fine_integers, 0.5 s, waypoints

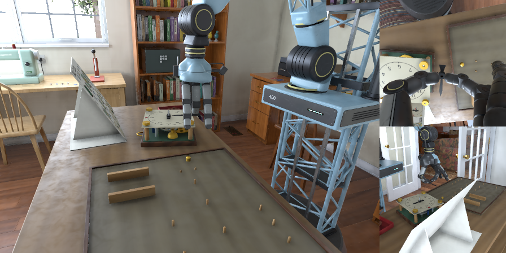R 564 1 139, 1 0 -100, 35 94 0, 9, tips 0 -18 158, 30 111 168, 0 13 160, -30 111 167. Base. Camera 912 663 396, -42 -83 -38, -89 45 2
56407,78,13865,5550,30847,28,858,0,-1848,15780,3035,11104,16771,0,1340,15996,-3034,11149,16718,0,0,0

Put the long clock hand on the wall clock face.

58761,-12261,13598,5536,30793,-128,0,0,-1713,15683,3034,11004,16771,0,1114,15877,-3034,11049,16817,-7,-9,-4
